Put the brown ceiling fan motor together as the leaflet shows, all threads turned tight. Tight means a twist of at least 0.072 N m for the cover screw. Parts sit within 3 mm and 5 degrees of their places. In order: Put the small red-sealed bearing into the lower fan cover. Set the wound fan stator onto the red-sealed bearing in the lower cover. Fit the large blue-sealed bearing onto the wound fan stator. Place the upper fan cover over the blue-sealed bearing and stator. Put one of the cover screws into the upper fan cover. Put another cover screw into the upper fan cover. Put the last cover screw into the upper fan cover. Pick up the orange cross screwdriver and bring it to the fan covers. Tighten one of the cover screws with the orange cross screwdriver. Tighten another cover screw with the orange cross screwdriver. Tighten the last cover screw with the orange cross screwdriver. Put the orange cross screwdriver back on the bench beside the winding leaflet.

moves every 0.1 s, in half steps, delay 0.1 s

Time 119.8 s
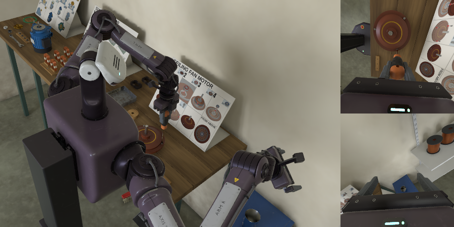C542 R613711424568557545531533411110e525695335 L517767533501600498576500565032e450666552

L494504500501606498500
L494504500501606498500e504502499
L496504501501606498500
L496504501501606498500e506506500
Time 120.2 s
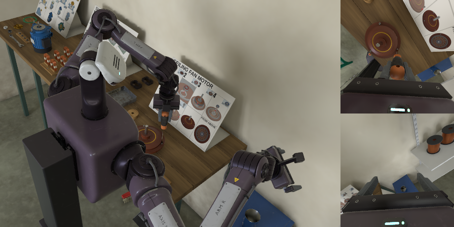C542 R613711424568557545531533411110e525694335 L516767532500600498599500490032e450665551

L496504501501604498500
L495504502499604497500e504504499
L497504503499606497500e504504501
L497504503499606497500e506506500
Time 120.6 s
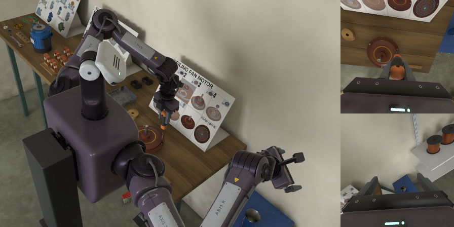C542 R613711424568557545531533411110e525695335 L516767533498600499562500422032e451665550

L497504501499606497500e507504498
L497504501499606497500e505500498
L497504501499606497500e504506501
L499504502498604499500
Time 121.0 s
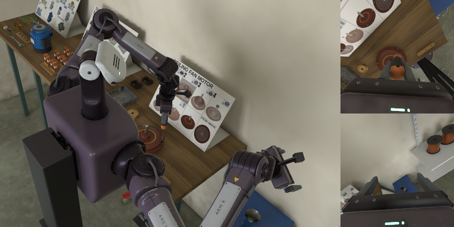C542 R613711424568557545531533411110e525694335 L516767533497600500487500401032e452664550

L499504502498604499500e503508503
L499506502498606499500
L499506502498606499500e499506504
L497504501498598499500
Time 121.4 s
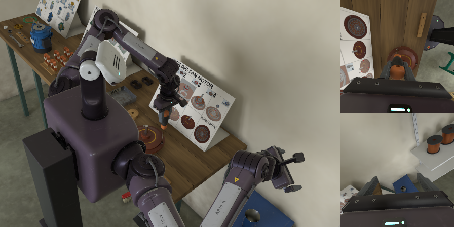C542 R613711424568557545531533411110e525694335 L516767534498600502420499441032e452664549

L498496499498560499500
L496488499498514499500
L496486499498460499500
L494492498500416500500
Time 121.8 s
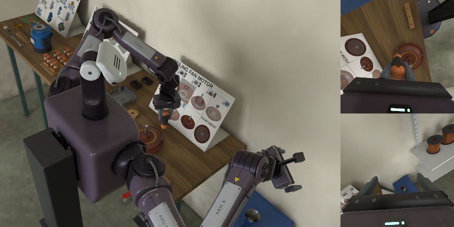C542 R613711424568557545531533411110e525695335 L517766534499600502406499467032e451663549

L494498498500400500500
L494500498500398500500
L494498498500396500500
L496498499503396499500e502510505
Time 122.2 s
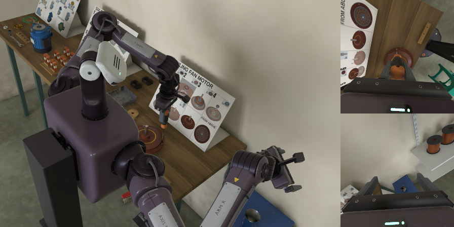C542 R613711424568557545531533411110e525695335 L516766533498600500455499411032e450668552

L497498497500396500500
L497498497500396500500
L497500497500396500500e502518507
L498500499500396500500
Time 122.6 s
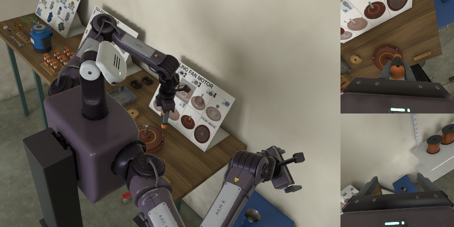C542 R613711424568557545531533411110e525694335 L516766533498600499533500406032e450672555

L498498499500396500500e503500499
L501498498500396500500
L501498496501398498500e501510504
L498500499500396500500e500500500
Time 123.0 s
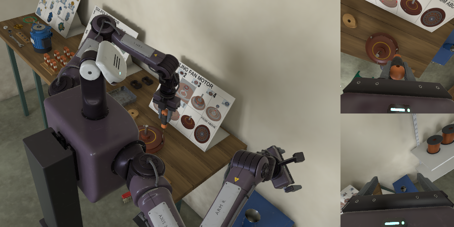C542 R613711424568557545531533411110e525694335 L517766532499600498591500458032e449673555

L497498501500396500500e503498497
L500498500500396500500
L500498500500396500500e504502499
L499500502500396500500e506494496
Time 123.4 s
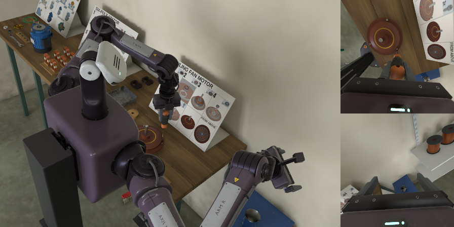C542 R613711424568557545531533411110e525695335 L517766532501600498593500536032e449675556

L499498502500396500500e504502499
L497498501500396500500e503496497
L497498503500396500500
L497498503500396500500e505498498
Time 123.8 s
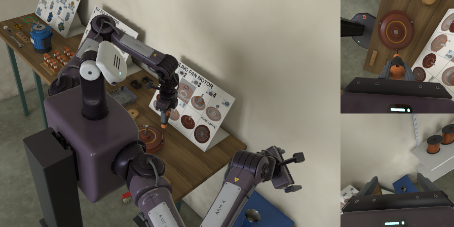C542 R613711424568557545531533411110e525694335 L517766533502600500539499592032e449674556

L497500503500396500500e506494496
L497500503500404500500
L497500501500440500500
L497504501
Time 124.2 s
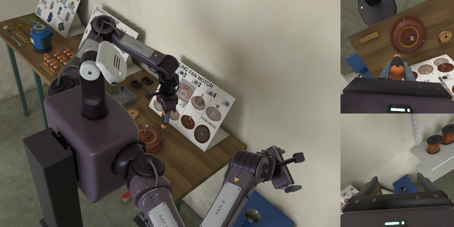C542 R613711424568557545531533411110e525695335 L518766534501600501468499595032e449674556

L496510501
L496512501501500498500
hold
L496504501500500500500
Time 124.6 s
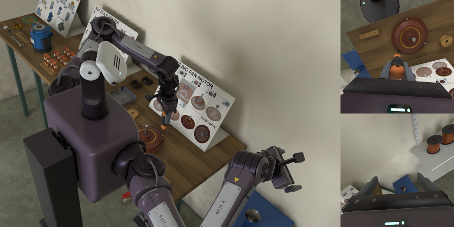C542 R613711424568557545531533411110e525694335 L518767533502600501464500593032e449676556

hold
hold
L498504499500544500500e507488492
L497504497500590500500
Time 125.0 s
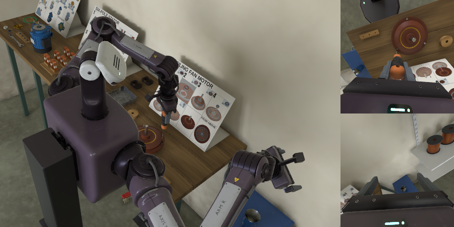C542 R613711424568557545531533411110e525694335 L518767534502600501468500595032e449676556

L497506497500604500500
L495506496500606500500e506482489
L494506498500606500500
L494506498500606500500
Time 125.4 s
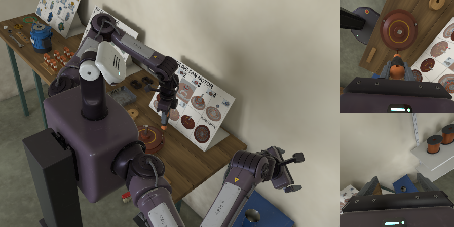C542 R613711424568557545531533411110e525695335 L518767533502600499545500589032e450672554

L494506498500606500500e508480488
L494506500501606498500
L494506500501606498500
L494506500501606498500e506494494
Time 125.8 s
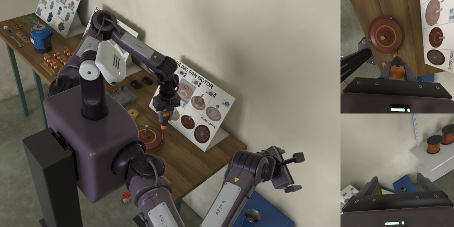C542 R613711424568557545531533411110e525694335 L517767532501600498595500530032e450667552

L494506500501606498500
L496506501501606498500e506500496
L495506502501606498500e504504499
L495506502501606498500e503506503
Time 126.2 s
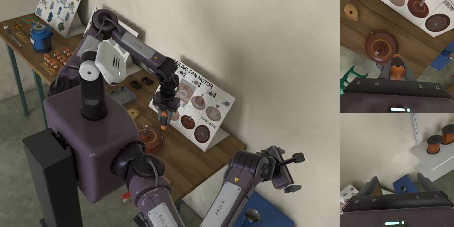C542 R613711424568557545531533411110e525694335 L516767532499600498588500453032e451665550

L495506502501606498500
L497506503499606497500e506498496
L497506503499606497500e504508501
L497506503499606497500
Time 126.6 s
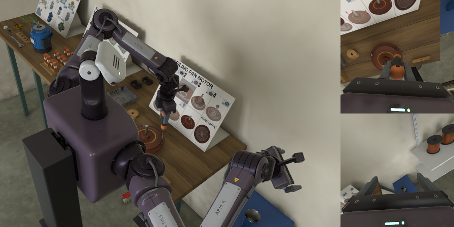C542 R613711424568557545531533411110e525694335 L516768533497600499527500404032e452664550

L497506503499606497500e503508503
L499506502499606497500
L499506502498606499500e505508504
L499506502498608499500
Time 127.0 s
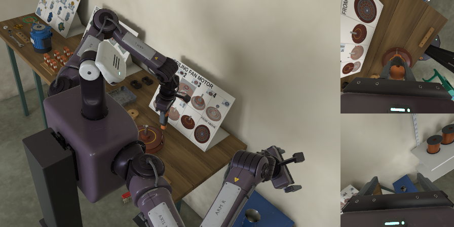C542 R613711424568557545531533411110e525694335 L516768534497600501450500414032e452664550

L499506502498608499500e501508503
L498504499499598497500
L498496499499560497500
L496488499498516499500
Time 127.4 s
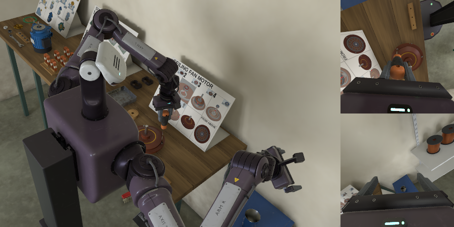C542 R613711424568557545531533411110e525695335 L516768534499600502405500470032e452665550

L496488499498460499500
L494494498500416500500
L494498498500400500500
L494498498500396500500
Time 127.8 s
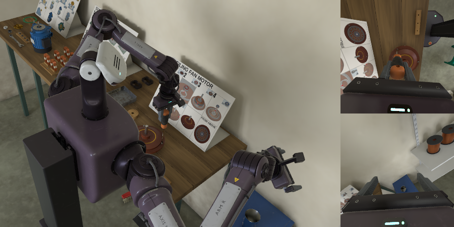C542 R613711424568557545531533411110e525695335 L516766534498600501424499436032e451666551

L494500498500396500500e504516508
L496500499500398500500
L497498497500396500500e502514507
L497498497500396500500
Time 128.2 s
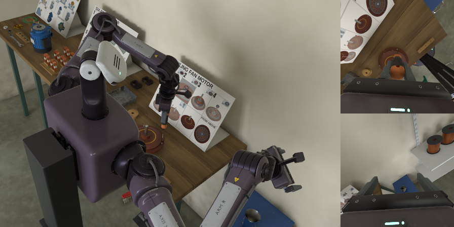C542 R613711424568557545531533411110e525694335 L516766533498600499493499400032e450670554

L497498497500396500500
L499500497500396500500e502514505
L499500497500396500500e503498497
L499498497500396500500
